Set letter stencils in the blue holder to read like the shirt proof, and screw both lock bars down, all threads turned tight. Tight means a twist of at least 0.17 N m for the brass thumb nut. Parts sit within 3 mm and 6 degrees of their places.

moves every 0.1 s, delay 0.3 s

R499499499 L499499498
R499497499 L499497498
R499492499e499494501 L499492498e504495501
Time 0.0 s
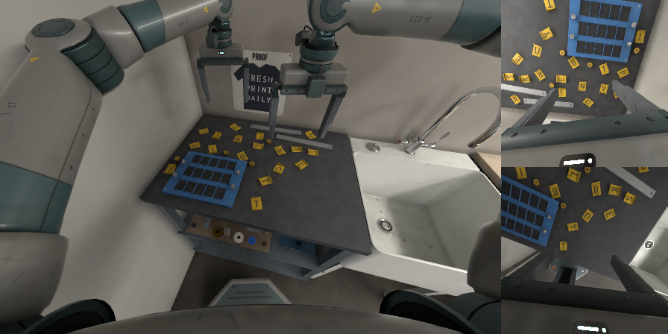C549 R532575341500600500600500501128e613513317 L478579397500600500400500498128e422525334 E499549

R499484498e499486501 L500484499e504487501
R500475498e499478501 L500475499e504478501
R500468498e499474501 L500468498e505473501
R500467498e499473501 L499467498e505472501
R499468499e498473501 L499468498e504473501
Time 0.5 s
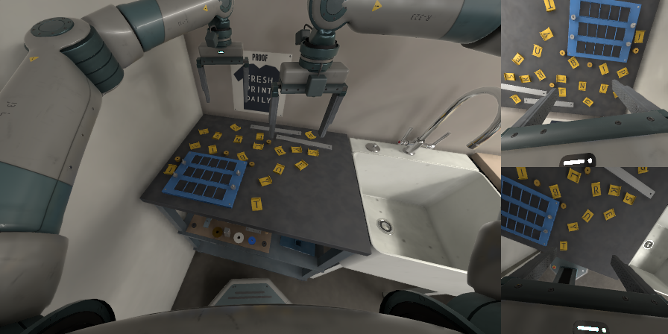C550 R532574341500600500600500501128e613512317 L478579397500600500400500498128e422525333 E499549

R499471499e498474502 L499471499e504474501
R499471499e498474502 L499471499e504474501
R499472499e499474502 L499472499e504474501
R499471499e499474502 L499471498e503474501
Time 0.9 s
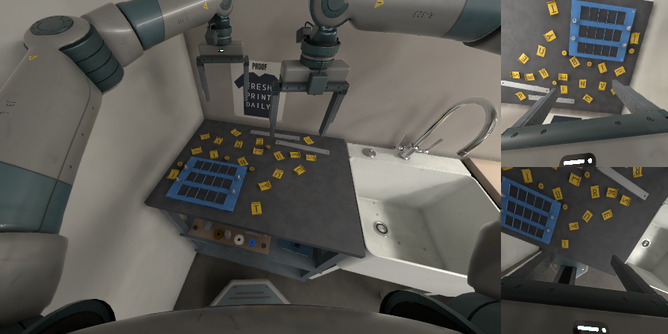C549 R532573341500600500600500501128e613512317 L478577397500600500400500498128e422524334 E499549

R499471498e499473502 L500471498e503473501
R499471498e499473502 L499470498e503473501
R499472498e499473502 L499472498e503474501
R500477499e499475502 L499476498e502476502
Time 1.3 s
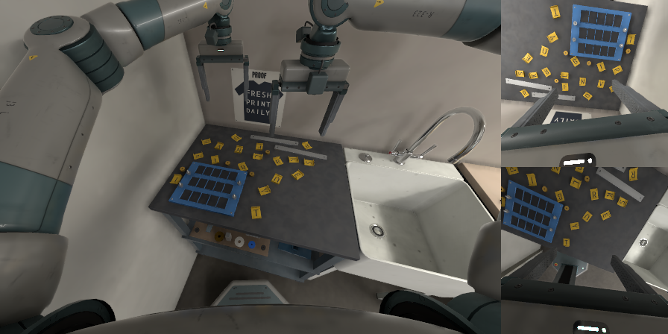C549 R532573341500600500600500501128e613512317 L478577397500600500400500498128e423524333 E499549

R500484499 L499484498e503484502
hold
hold
R499498499
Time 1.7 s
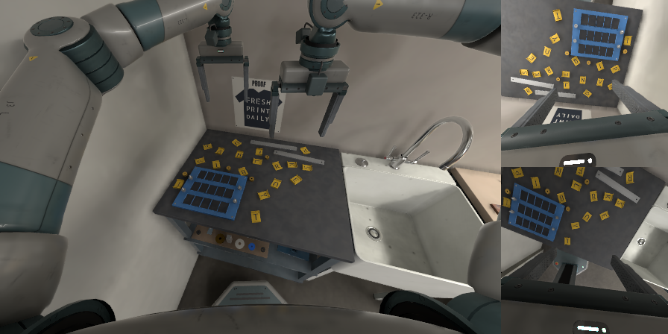C549 R532574341500600500600500501128e613512317 L478578397500600500400500498128e422525334 E499549

L500498499
hold
hold
hold
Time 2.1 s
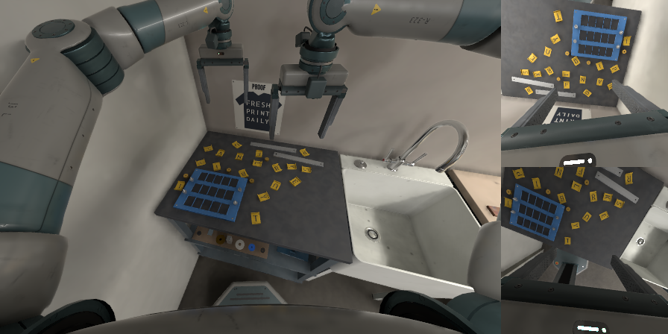C549 R532575341500600500600500501128e613513317 L478579397500600500400500498128e422525334 E499549

B500494494
B501484483
B502471471
B503459459
B503449449
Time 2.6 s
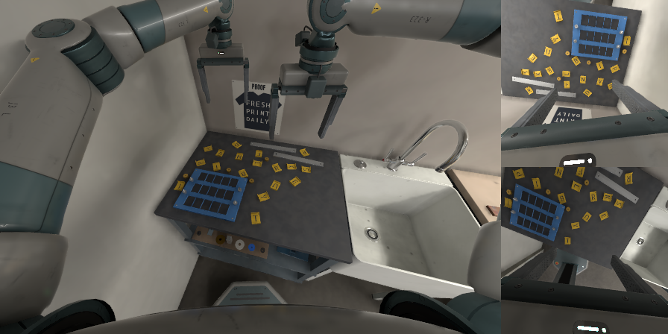C549 R532575341500600500600500501128e614512317 L479579397500600500400500498128e423525334 E499549

B502442441
B502438437
B502437436
B502440438
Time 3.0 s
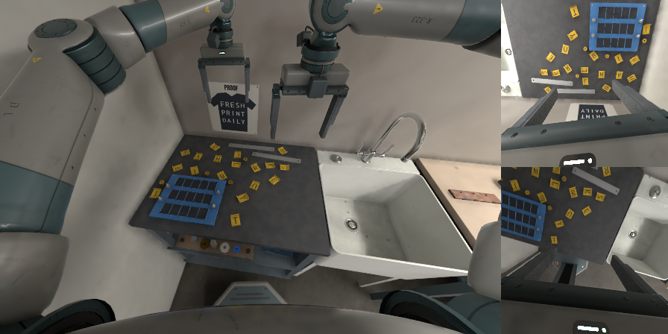C550 R533575341500600500600500501128e616513316 L480579397500600500400500498128e425525334 E499549

B501444442
B501451449
B502460458
B502471470
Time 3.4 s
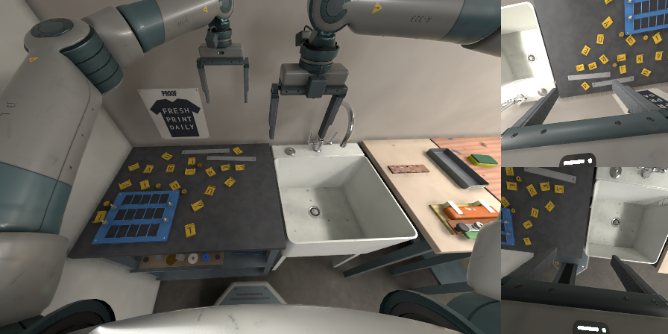C550 R532575340500600500600500501128e612512316 L478579396500600500400500498128e421525333 E499549

B501483483
hold
hold
hold
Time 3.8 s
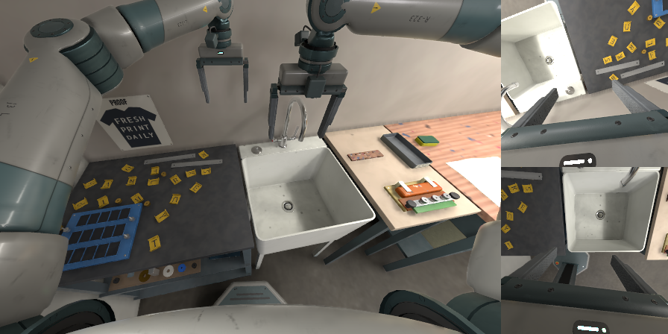C549 R531575340499600500600501501128e610512317 L477579397499600500400499498128e419525333 E499549

hold
hold
hold
hold
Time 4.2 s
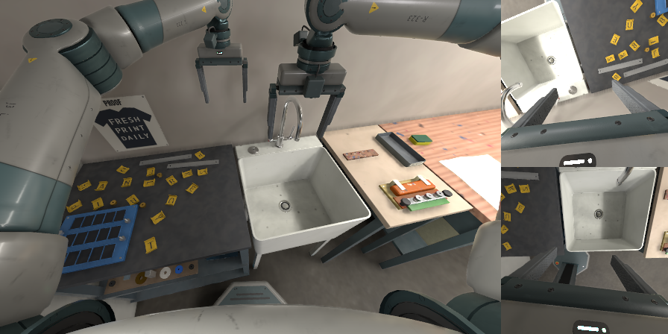C549 R531575340500600500600500502128e613512317 L478579397500600500400500498128e422525334 E499549

hold
hold
L497499498 E501500
E516500
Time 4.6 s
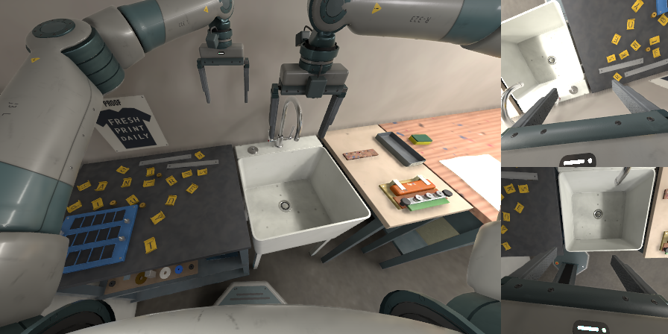C549 R532575341500600500600500501128e612512317 L478579397500600500400500498128e421525334 E499549

E545499
E579498
E607497
E620496
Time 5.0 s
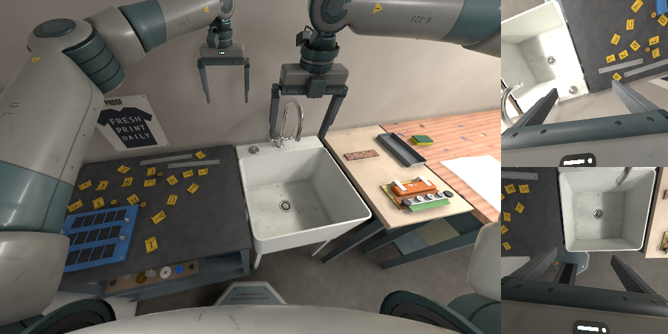C549 R533575340500600500600500500128e614512315 L480579397500600500400500499128e424525335 E499549

R499499499 E614496
E589497
hold
hold
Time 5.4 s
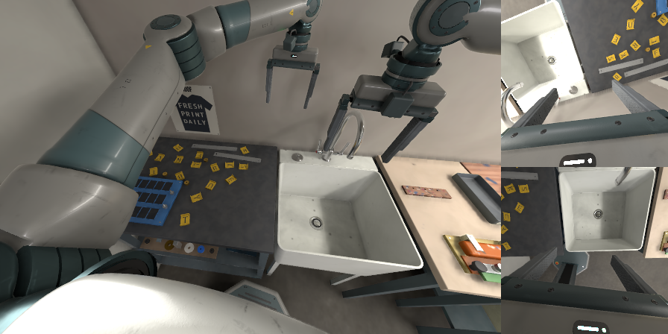C549 R572575319500600500593500463128e638513266 L544579392500600500407500537128e468525355 E521549

hold
hold
hold
hold
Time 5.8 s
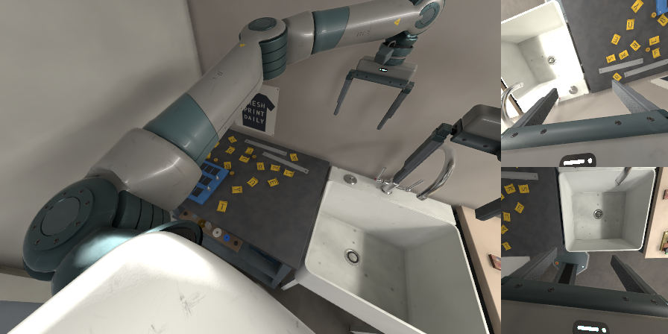C548 R596575293500600500578500437128e643513223 L591579370500600500422500563128e507526358 E538548

hold
L488500505500499500460
L477502512500499500460
L463507520500498500460
L454513525500498500473
L450523527500497500500
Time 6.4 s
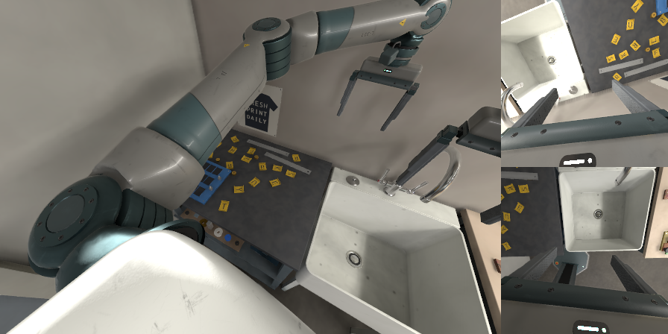C548 R597575292500600500577500436128e643513222 L592580370500600500423500563117e508526358 E539548

L450533527500496500500
L454543524500496500500
L459550522500496500500
L466556518500496500500
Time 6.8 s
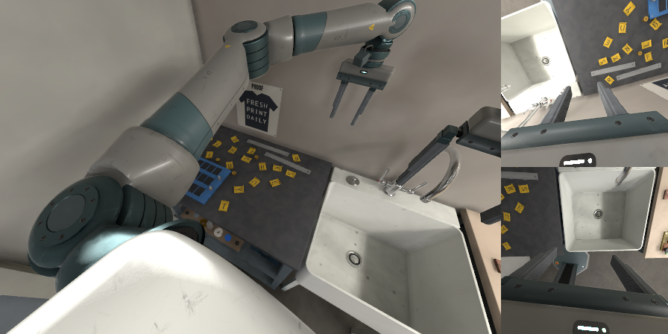C548 R597575292500600500577500436128e643513221 L579583378500600500421500561062e495528366 E539548

L471560515499496500500
L476563512500496500500
L479565510500496500500e484532505
L483566508500496500500
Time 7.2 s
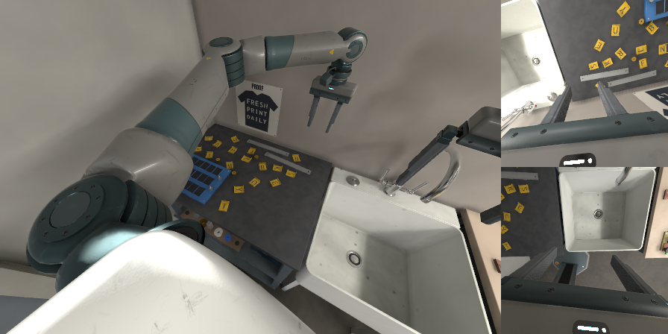C548 R597575292500600500577500436128e643513221 L565599386500600500418500558062e481537372 E539548

L486567506500496500500
L490568505500496499500
L491568503500496499500
L493568502500496499500
